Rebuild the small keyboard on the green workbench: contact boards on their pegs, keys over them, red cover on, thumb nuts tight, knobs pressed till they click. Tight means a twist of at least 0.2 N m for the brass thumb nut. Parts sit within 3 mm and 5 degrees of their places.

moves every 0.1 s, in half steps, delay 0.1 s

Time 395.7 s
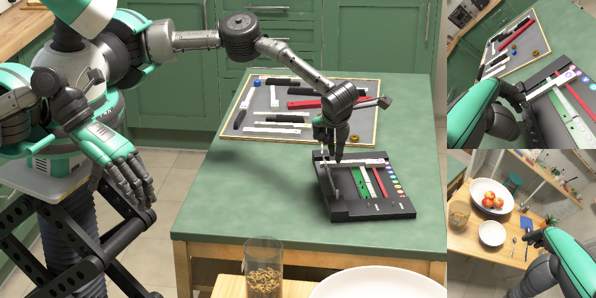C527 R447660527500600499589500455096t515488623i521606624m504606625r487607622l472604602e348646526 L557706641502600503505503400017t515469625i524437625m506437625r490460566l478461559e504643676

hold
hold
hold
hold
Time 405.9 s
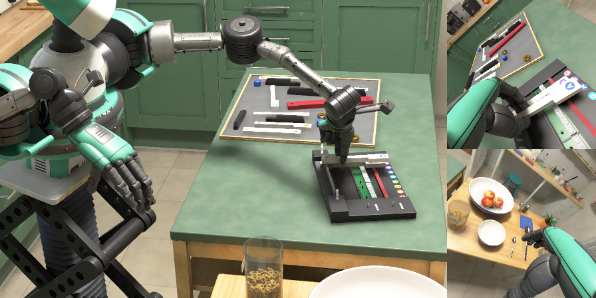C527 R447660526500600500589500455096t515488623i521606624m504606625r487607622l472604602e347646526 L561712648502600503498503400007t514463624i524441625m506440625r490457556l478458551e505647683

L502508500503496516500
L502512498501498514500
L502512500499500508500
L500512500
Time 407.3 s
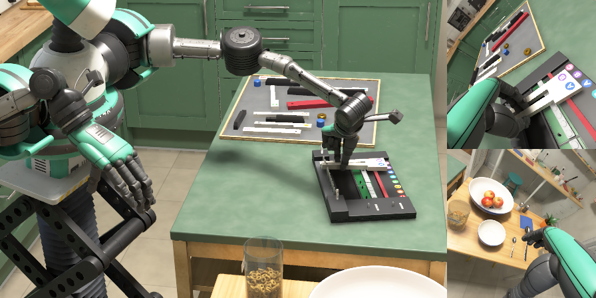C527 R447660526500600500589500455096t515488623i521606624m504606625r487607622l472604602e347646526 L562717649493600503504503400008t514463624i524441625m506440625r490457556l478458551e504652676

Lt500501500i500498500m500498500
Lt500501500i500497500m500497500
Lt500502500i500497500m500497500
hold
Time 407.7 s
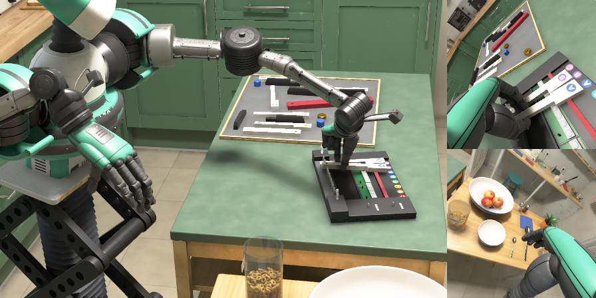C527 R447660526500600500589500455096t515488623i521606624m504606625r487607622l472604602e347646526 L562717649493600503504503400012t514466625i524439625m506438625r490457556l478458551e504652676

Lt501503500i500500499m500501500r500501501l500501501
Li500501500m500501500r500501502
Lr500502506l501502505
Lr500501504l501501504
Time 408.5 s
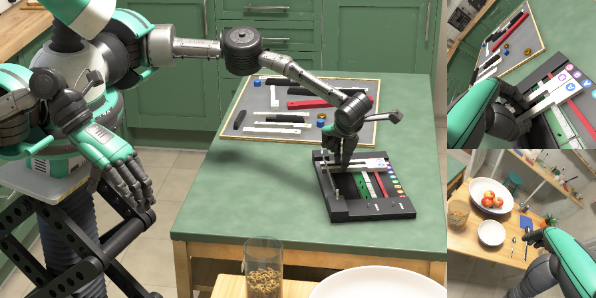C527 R447660526500600500589500455096t515488623i521606624m504606625r487607622l472604602e347646526 L562717649493600503504503400016t515469625i524438625m506437625r490460565l479462557e504652676

hold
hold
L500480500l500499501
L499462506t500502500i500498500m500498500
L501448530
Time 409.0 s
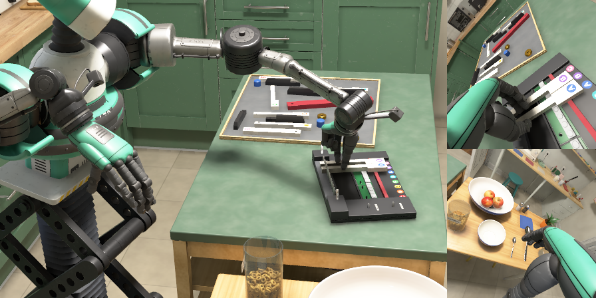C527 R447660526500600500589500455096t515488623i521606624m504606625r487607622l472604602e347646526 L562714649493600503504503400016t515469625i524438625m506437625r490460566l479461559e504651677

L503448558500502498500t500501500e504454565
L506464593500506498500e500448590
L505484617500508500500
L506498629500508500500
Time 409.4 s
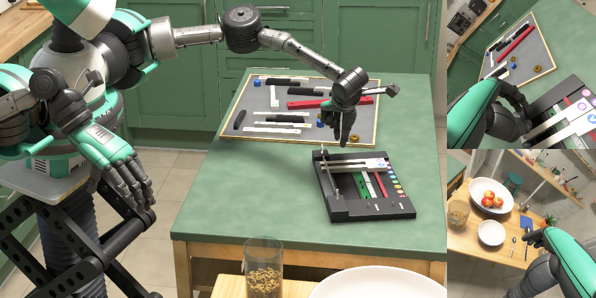C527 R447660526500600500589500455096t515488623i521606624m504606625r487607622l472604602e347646526 L563705663494600503501504400020t515470625i524436625m506436625r490460566l479461559e505643690

L506498629498508498500
L507498627498508498500
L507498627500508498500e468494589
L507500627500506498500e462504585
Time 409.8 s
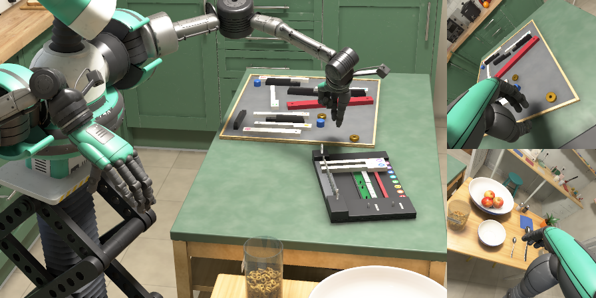C527 R447660526500600500589500455096t515488623i521606624m504606625r487607622l472604602e348646526 L564705691496600502495502400020t515470625i524436625m506436625r490460566l479461559e500641713

L507500627500506498500e459512581
L506500629500508498500e457516574
L507498627500508498500e454510566
L504500629500508498500
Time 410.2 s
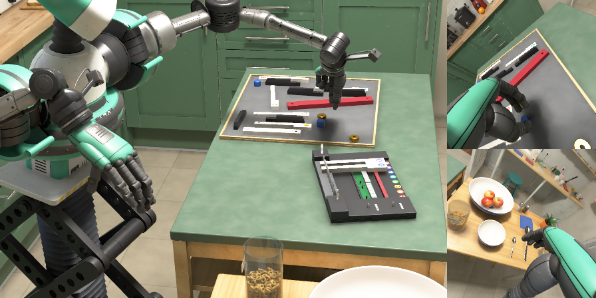C527 R447660526500600500589500455096t515488623i521606624m504606625r487607622l472604602e348646526 L566705718497600502490501401020t515470625i524436625m506436625r490460566l479461559e492643731

L506498629500508498500
L506500629500508498500
L507500627500508498500
L507502627500506496500
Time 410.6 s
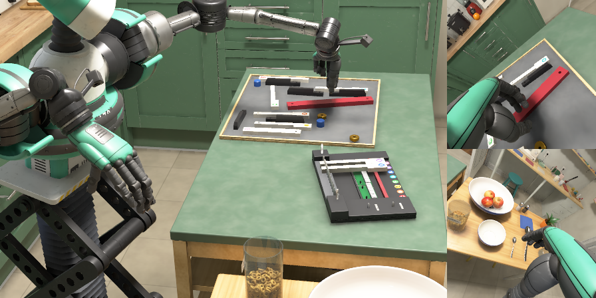C527 R447660526500600500589500455096t515488623i521606624m504606625r487607622l472604602e347646526 L567705749498600501483501401020t515470625i524436625m506435625r490460566l479461559e481647743

L507504623500506496500
L506510613500506498500
L505516599500506498500
L505526575500506498500
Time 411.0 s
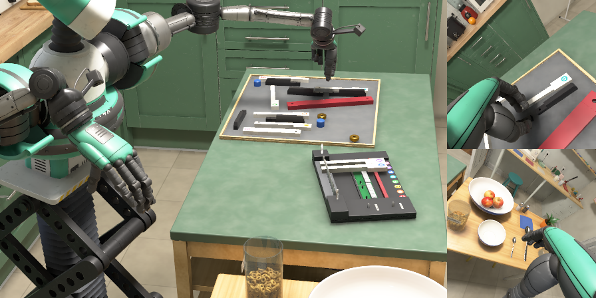C527 R446660526500600500589500455096t515488623i521606624m504606625r487607622l472604602e347646526 L568707770499600500479500402020t515470625i524436625m506435625r490460566l479461559e478649746

L505532553
L503532528500502498500
L501528510
L500516502
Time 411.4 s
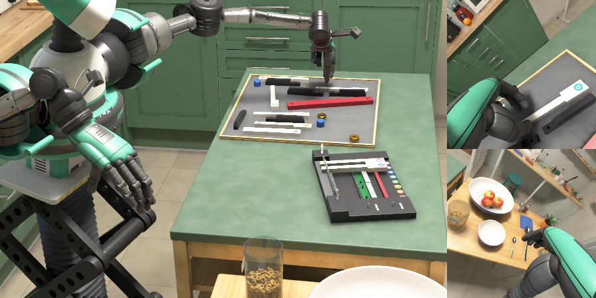C527 R447660526500600500589500455096t515488623i521606624m504606625r487607622l472604602e347646526 L569714780499600500477500403020t515470625i524436625m506435625r490460566l479461559e479650745

hold
hold
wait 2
L500514502
L499526506
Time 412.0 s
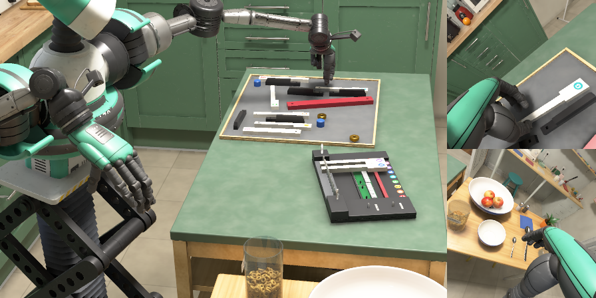C527 R447660526500600500589500455096t515488623i521606624m504606625r487607622l472604602e347646526 L569715780500600500477500403020t515470625i524436625m506435625r490460566l479461559e479650745

L500528504
L500524502
L500518500
L500512500
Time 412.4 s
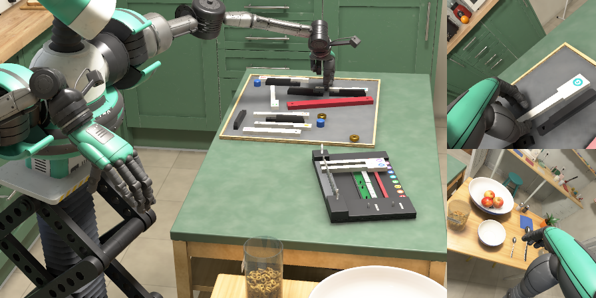C527 R447660526500600500589500455096t515488623i521606624m504606625r487607622l472604602e347646526 L569721781500600500477500403020t515470625i524436625m506435625r490460566l479461559e481652744

hold
hold
L498500500
Lt500494500i500505500m500505500
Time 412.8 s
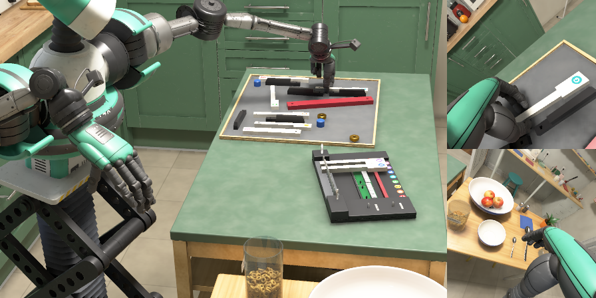C527 R447660526500600500589500455096t515488623i521606624m504606625r487607622l472604602e347646526 L569722781500600500477500403020t515470625i524436625m506435625r490460566l479461559e481652744

hold
Lt500494500i500505500m500505500
Lt500494500i500506500m500506500
Lt500498499i500501499m500501499
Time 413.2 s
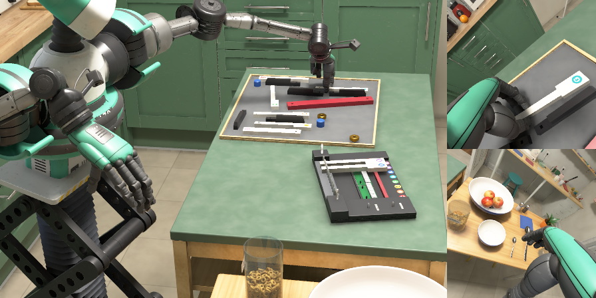C527 R447660526500600500589500455096t515488623i521606624m504606625r487607622l472604602e347646526 L569722781500600500477500403010t515466625i524440626m506440626r490460566l479461559e481652744

Lt501492497i499504498m500503498r500500499
Lt502485494i498506497m500506496r500500497l501500497
Lt502481493i498508497m499508496
Lt502483494r500500497
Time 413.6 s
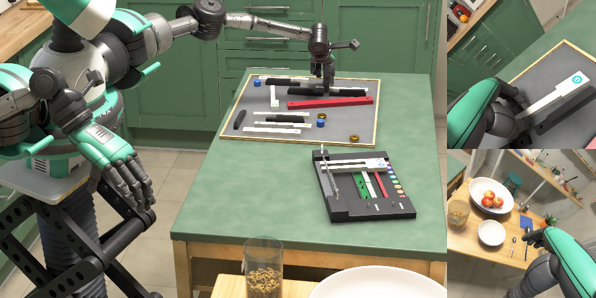C527 R447660526500600500589500455096t515488623i521606624m504606625r487607622l472604602e347646526 L569722781500600500477500403008t515464624i523441625m507441625r490460564l479461558e481652744

Lr500500497l501500498
Ll500500498
Lm500508497r500500497l500500498
Lr500500497l500500498
L500488500
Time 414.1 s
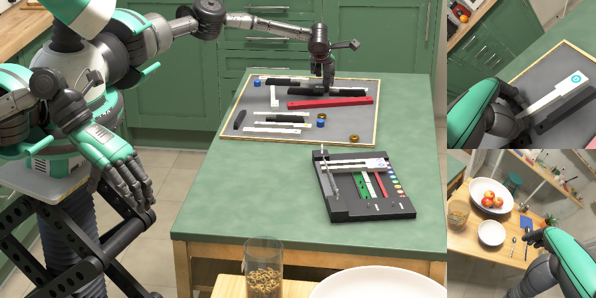C527 R447660526500600500589500455096t515488623i521606624m504606625r487607622l472604602e347646526 L569722781500600500477500403008t515464624i523441625m506441625r490460560l479461554e481652744

L500470500r500499498l500499498
L499448486
L496430459500498500500
L495432427500496498500r499499498l500499499
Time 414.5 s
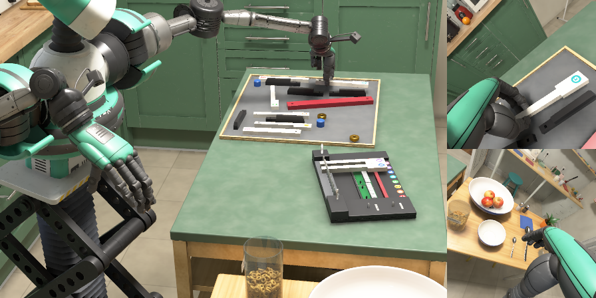C527 R447660526500600500589500455096t515488623i521606624m504606625r487607622l472604602e347646526 L569712777500600500477500403007t515464624i523441625m506441625r490459558l479460552e478650746

L493450395500494498500
L491474375500494500500
L490490365500494502500t501484494r500498499l500499499
L490498363500492502500
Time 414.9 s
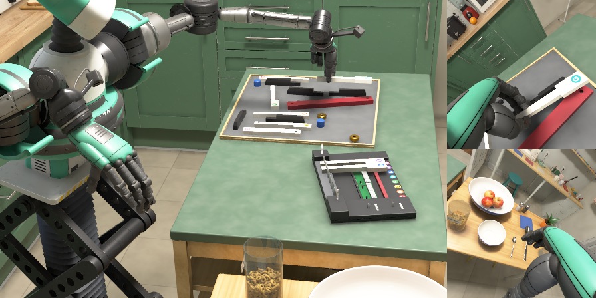C527 R446660526500600500589500455096t515488623i521606624m504606625r487607622l472604602e347646526 L567705757501600501481501402007t515464624i523441625m506441625r490459556l478459551e477650747

L490500363500492500500e535486471
L488502362500494500500e539482463
L488500362500494500500
L488500362500494502500
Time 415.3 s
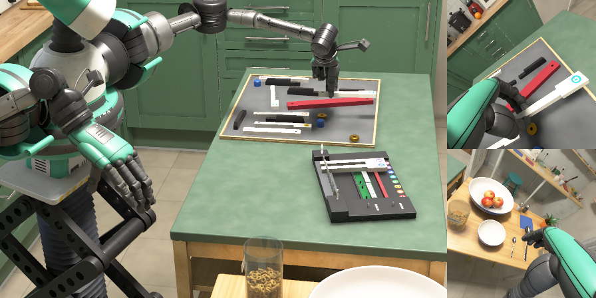C527 R447660526500600500589500455096t515488623i521606624m504606625r487607622l472604602e348646526 L565705728502600502486502401007t515463624i523441625m506441625r490457556l478458551e483647741

L490500363498494502500
L488502362498494502500e551486428
L488502362500494500500e547486422
L490500365500492500500e546492412
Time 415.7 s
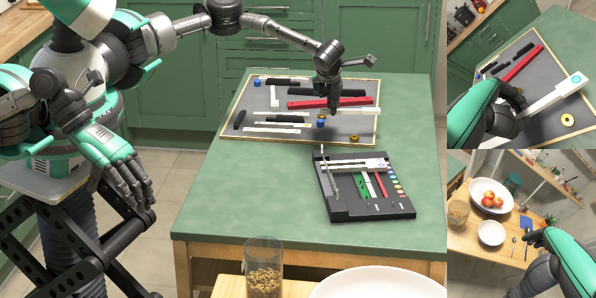C527 R447660526500600500589500455096t515488623i521606624m504606625r487607622l472604602e348646526 L562705699502600502490502400007t515463624i523441625m506441625r490457556l478458551e493645729

L488500364500492500500e541498407
L488500364500494500500e535500401
L488502366500494500500e528504396
L489502373500494500500e518494391
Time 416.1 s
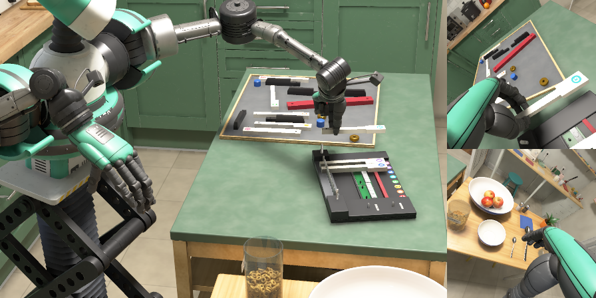C527 R447660526500600500589500455096t515488623i521606624m504606625r487607622l472604602e348646526 L560705671502600503496503400007t515463624i523441625m506441625r490457556l478458551e502644709

L491502383500496500500e510492392
L493508401500496500500e503506404
L493518421498496500500e499518424
L495524447e497518449
